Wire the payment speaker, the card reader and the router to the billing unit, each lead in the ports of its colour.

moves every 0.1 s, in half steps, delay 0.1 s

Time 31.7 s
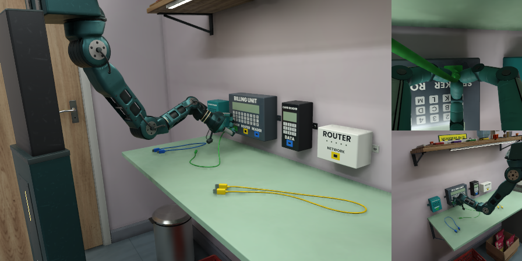C512 R540577606570542558462453579007t500483636i511506636m495503632e449556539

Rt500497500i503502500m497502500
Rt500497500i503502500m497502500
hold
Rt500501500i502501500m494503502
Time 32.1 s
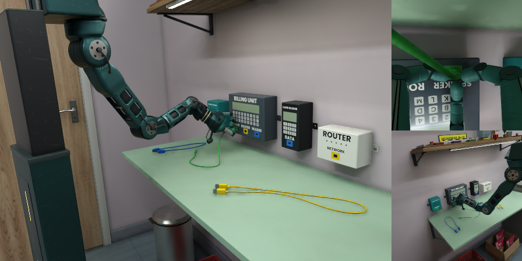C512 R540577607570541558461453579014t500480636i514508636m492505632e449556539

Ri502501500m494503503
Rm495503503
R497500498m496502502
R495500497499502502500m498501502
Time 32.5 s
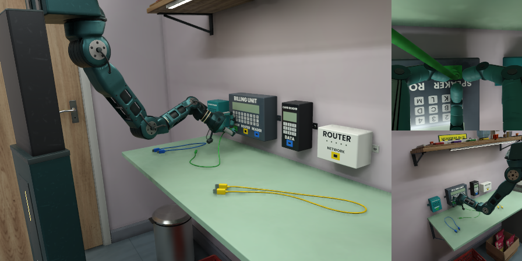C512 R540577607570541558462453579019t500481636i516509637m486508635e449556539

R490502494499504502500
R489502491498508503500t500500501
R486502489494514506500
R486500489491518506500
